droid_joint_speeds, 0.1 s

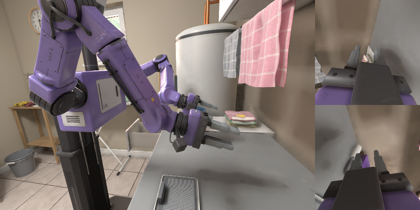R joints 146 15 7 123 -160 -61 88, 616 -245 1025, 96 -2 -26, 26 0 96, 36. L joints 113 15 58 108 -124 -86 51, 605 8 1017, 93 -1 -35, -35 1 -93, 40. Torso joints 735. Base. Camera 508 -629 1222, -22 94 -25, 98 21 -6

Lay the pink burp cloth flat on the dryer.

[-0.10, -0.59, -0.25, 0.06, 0.14, -0.73, 0.90, 0.62, -0.11, -0.23, -0.06, -0.10, -0.36, -0.40, 0.45, 0.58, 0.000, 0.000, 0.000, 0.00]
